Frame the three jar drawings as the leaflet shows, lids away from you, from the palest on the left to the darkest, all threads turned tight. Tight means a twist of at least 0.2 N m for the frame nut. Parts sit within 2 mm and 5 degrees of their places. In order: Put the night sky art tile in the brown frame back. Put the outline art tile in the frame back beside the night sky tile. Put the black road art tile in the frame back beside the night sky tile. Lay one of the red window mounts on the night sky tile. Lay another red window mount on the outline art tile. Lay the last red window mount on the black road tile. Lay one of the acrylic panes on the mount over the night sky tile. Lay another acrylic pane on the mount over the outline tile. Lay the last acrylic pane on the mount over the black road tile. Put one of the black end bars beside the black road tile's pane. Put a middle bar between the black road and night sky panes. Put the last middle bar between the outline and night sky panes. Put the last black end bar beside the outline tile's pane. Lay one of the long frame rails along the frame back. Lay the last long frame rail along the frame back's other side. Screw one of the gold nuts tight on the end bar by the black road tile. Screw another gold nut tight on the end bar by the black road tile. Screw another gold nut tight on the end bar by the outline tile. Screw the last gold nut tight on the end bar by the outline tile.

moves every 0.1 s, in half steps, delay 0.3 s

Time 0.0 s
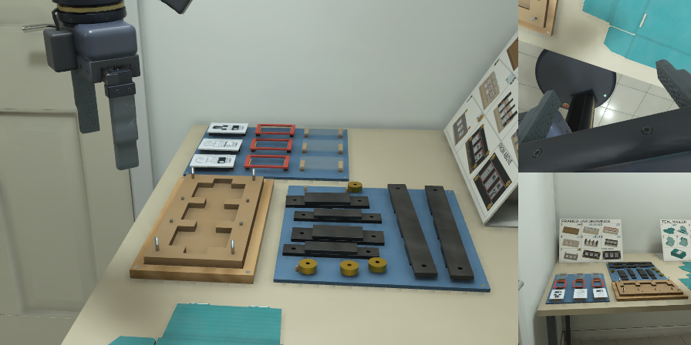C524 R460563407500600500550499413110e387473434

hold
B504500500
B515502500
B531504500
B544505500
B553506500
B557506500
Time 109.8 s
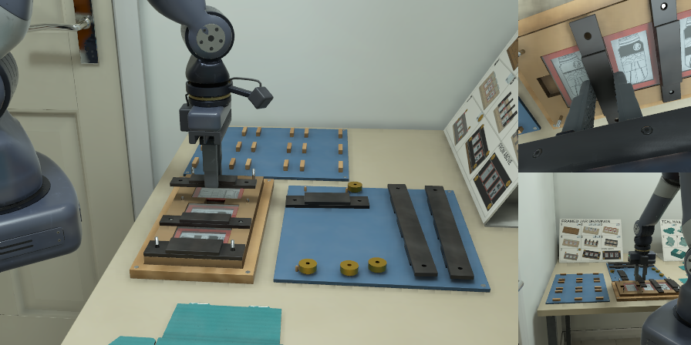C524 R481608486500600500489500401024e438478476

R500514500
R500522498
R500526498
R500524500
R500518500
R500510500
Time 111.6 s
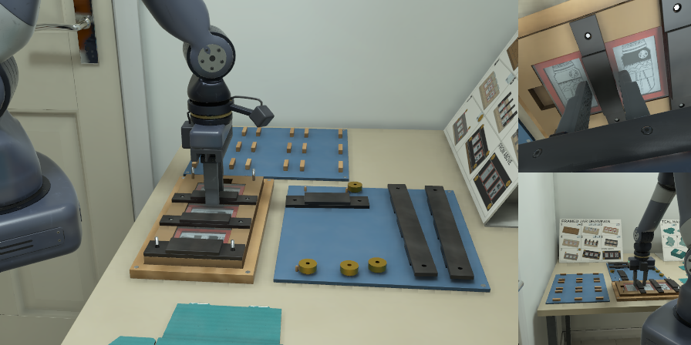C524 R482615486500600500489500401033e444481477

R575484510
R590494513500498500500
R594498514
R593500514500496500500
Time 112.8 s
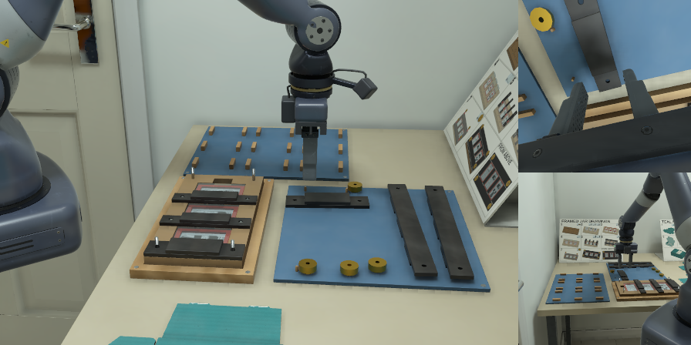C524 R520607492500600500493500400043e459492480

hold
R506508499
R514520497
R524536497
R526544499
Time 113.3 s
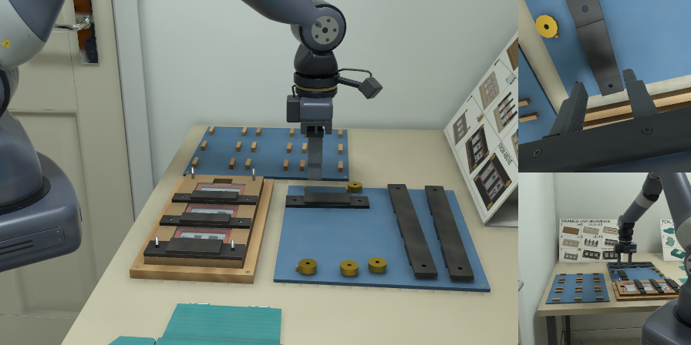C524 R522607492500600500493500400043e460493480

R518544498
R506532499
R500520498
R498512500
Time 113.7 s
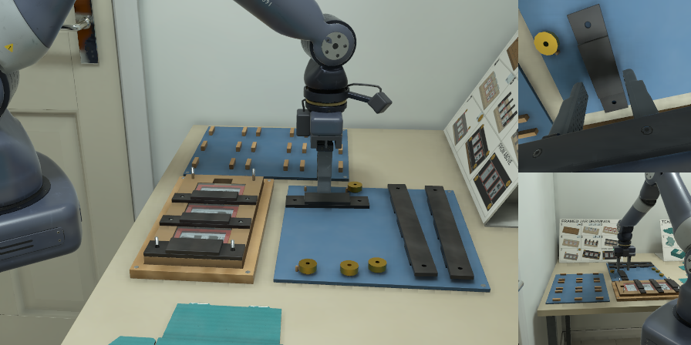C524 R527615492500600500493500400043e467500480

hold
hold
R498498498
hold
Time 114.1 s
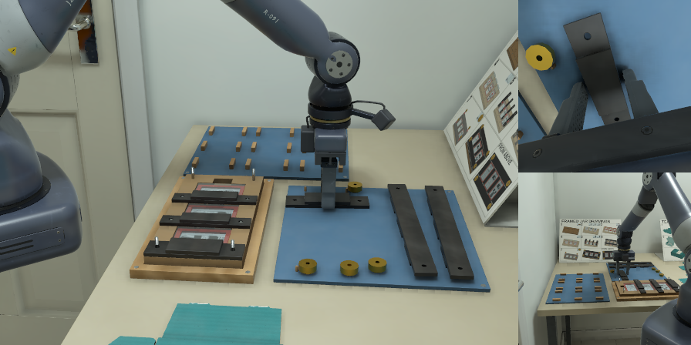C524 R527620491500600500493500400043e469501481

R500498498502498500488
hold
R498498500500500500500
hold
hold
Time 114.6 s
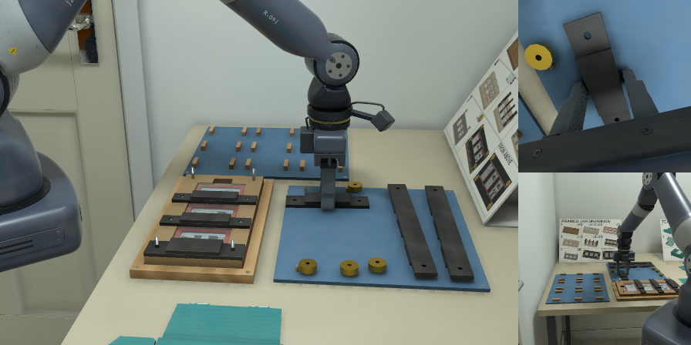C524 R527620491500600500494500400036e469501480

hold
R500498498
R500486498
R498470498
R488448502
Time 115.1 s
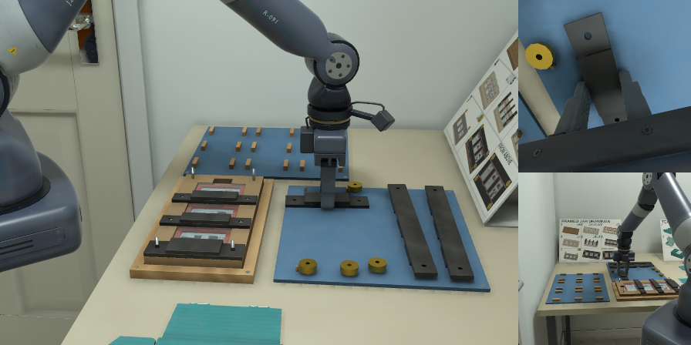C524 R527620491500600500494500400035e469501480

R477434509
R451438518500502500500
R423458525
R404480531500502502500
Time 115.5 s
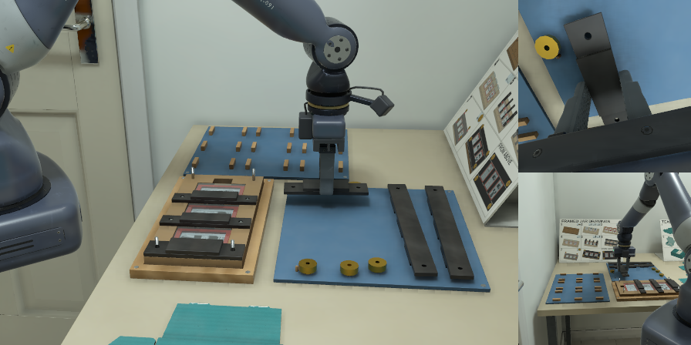C524 R526612492500600500494500400035e465498480

R397494535500504502500
R393500537
R397502535500502500500
R414504527500502500500
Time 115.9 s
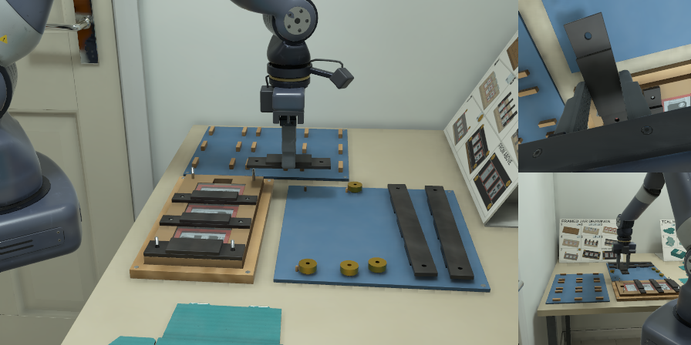C524 R509605498500600500492500400035e453487481

R431508522
R456510515500502502500
R477512507
R490508502
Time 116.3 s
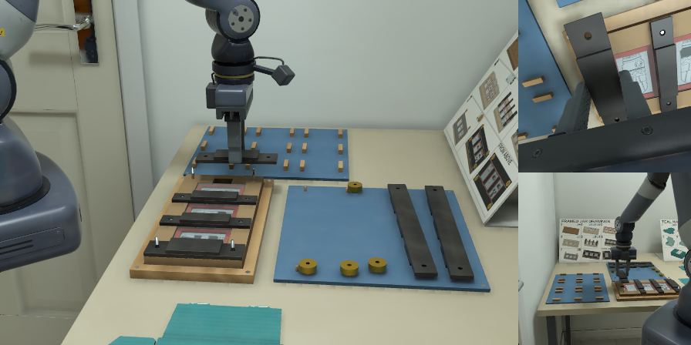C524 R487606505501600500490500400035e440480485

hold
hold
hold
hold
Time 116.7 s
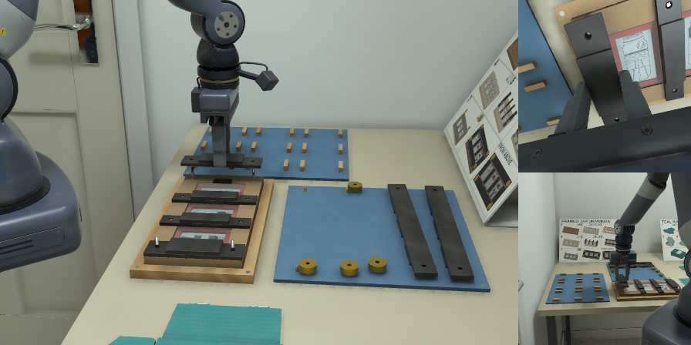C524 R484608506500600500489500401035e440481486

hold
R502500500
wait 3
R500506498
R500514498
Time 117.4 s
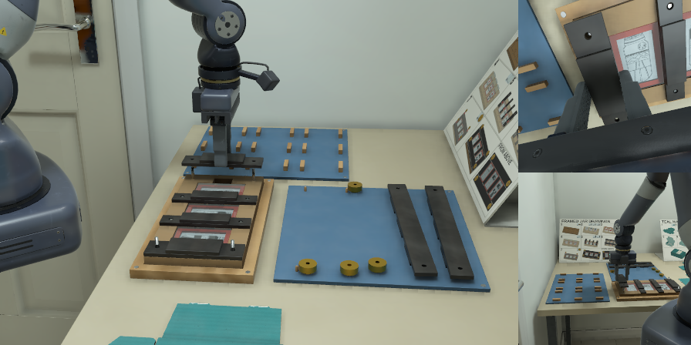C524 R484608506500600500489500401035e440481486

R498518498
R498518498
R500518498500502500500
R500518498
R500516500
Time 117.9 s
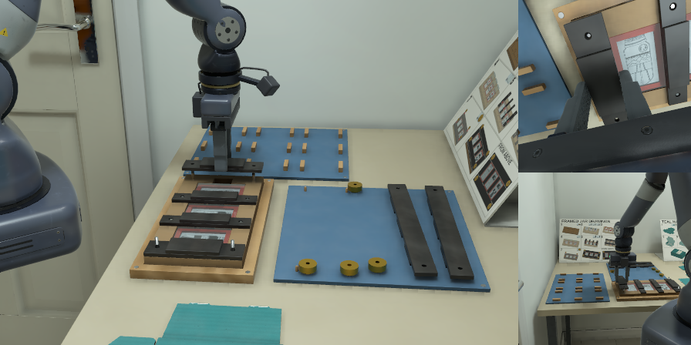C524 R484611506500600500489500401035e442482487

R500516500
R500512500
hold
hold
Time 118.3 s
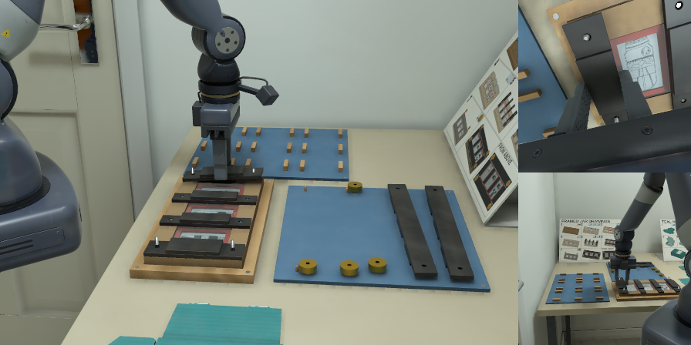C524 R484614506500600500488500401035e445484488

R500502498
R500496500
hold
hold
hold
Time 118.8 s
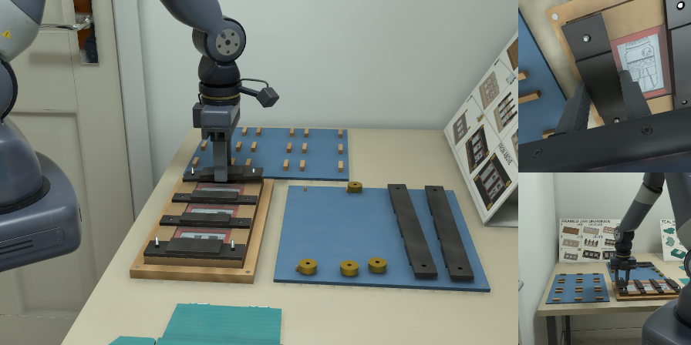C524 R484614506500600500488500401035e445484488

R500502498
R500504498
R500504500
R500504500
R500504500
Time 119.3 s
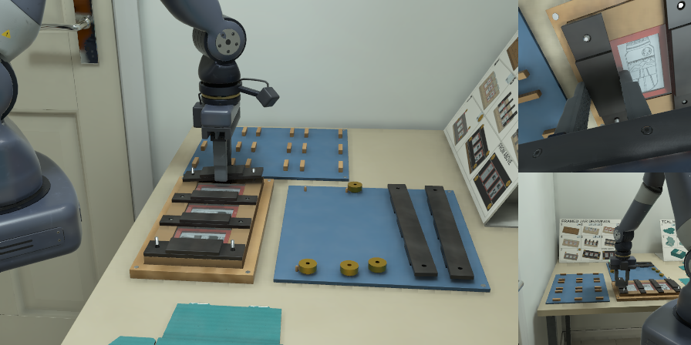C524 R484614506499600500488500401035e445484488

R500504498
hold
hold
hold
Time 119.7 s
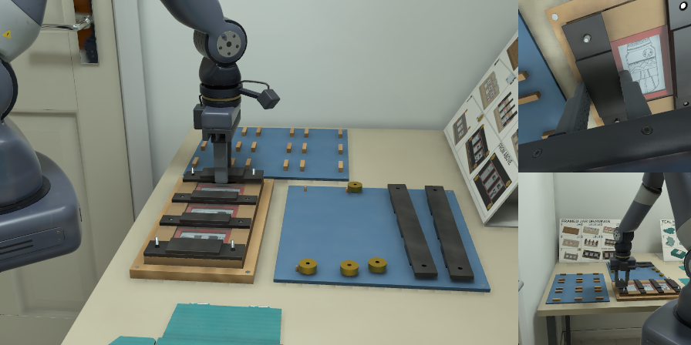C524 R484615506499600500489500401035e445484488

R498502498
R498506498
hold
hold
R500502500500500498510
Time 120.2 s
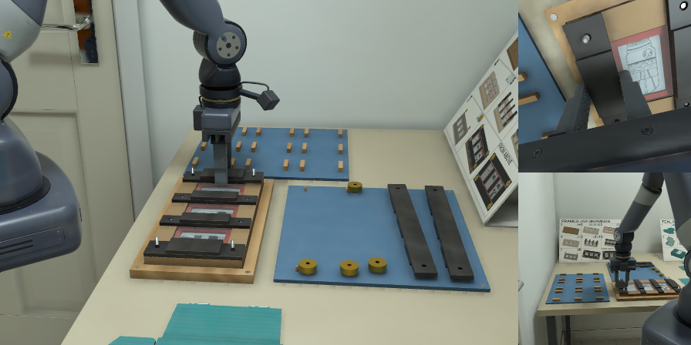C524 R484616506499600500488500401035e446485489

R500502500500500498508
hold
hold
R500496498
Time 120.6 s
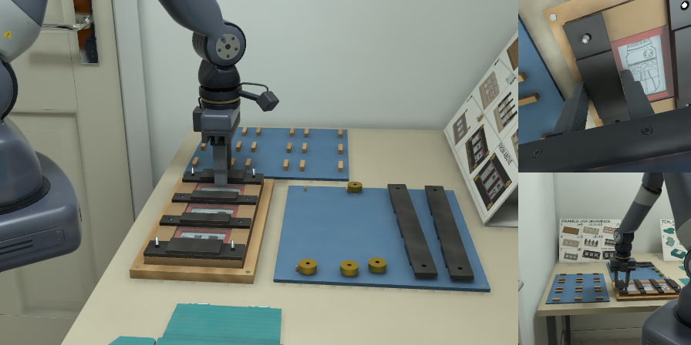C524 R484616506500600500488500401044e446485489

R500490498
R500482498
R505470495
R514462489
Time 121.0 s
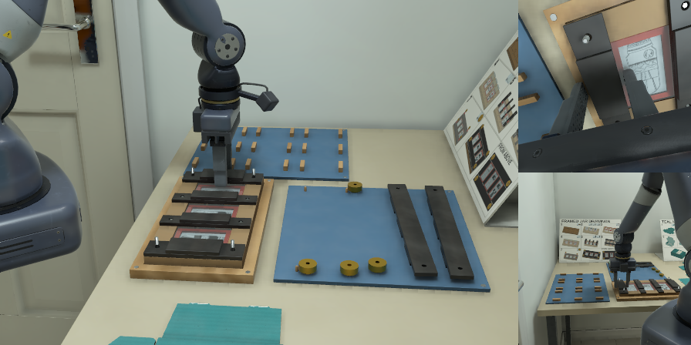C524 R484615506500600500488500401043e445484489

R532464475500492500500
R549476460500482502497
R563488449500474502500
R569498446500468500500
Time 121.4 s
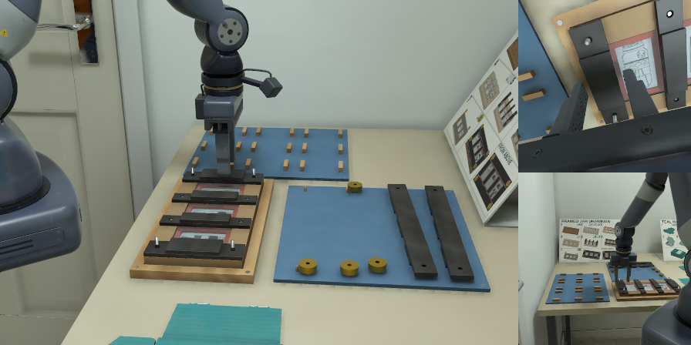C524 R487609504500600500491500400043e442482485

R572500443500462498500
R572500443500462498500
R574500441500462500500
R570500443500462500500
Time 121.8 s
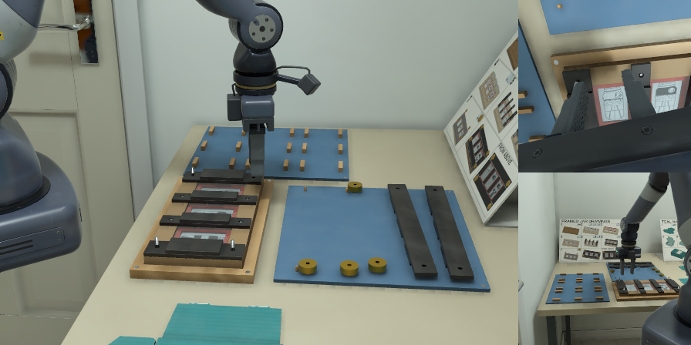C524 R500607494499600500510500401040e447484481

R572500443500462500500
R571500445500462498500
R570500443500462498500
R570498443500462500500
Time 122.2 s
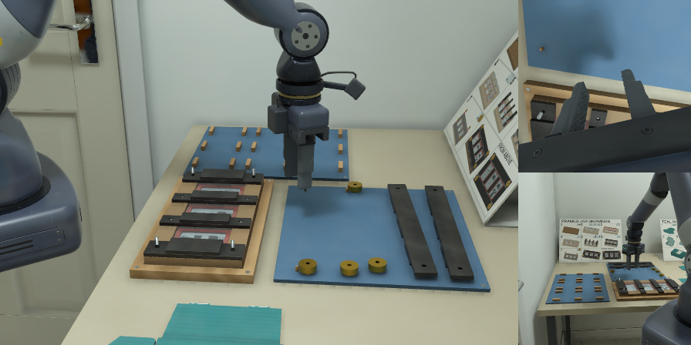C524 R518607480499600500542500409040e458490474

R571500445500462500500
R572500443500462498500
R570500443500464498500
R572498443500462498500
